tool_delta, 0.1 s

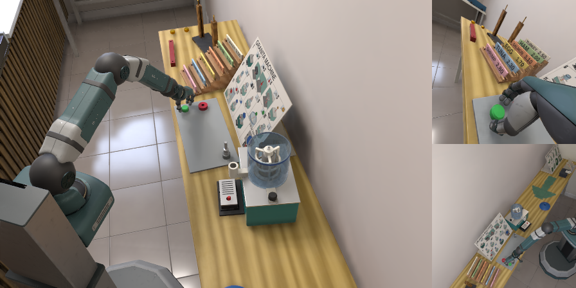R -202 1116 1256, -11 99 8, 59 0 81, 44, tips 15 17 124, 24 76 125, 7 76 125. Base. Camera 1954, -4 74 67, 100 6 0

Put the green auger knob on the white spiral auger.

R499500510500500500501t500500500i500500501m500500499 B500500500
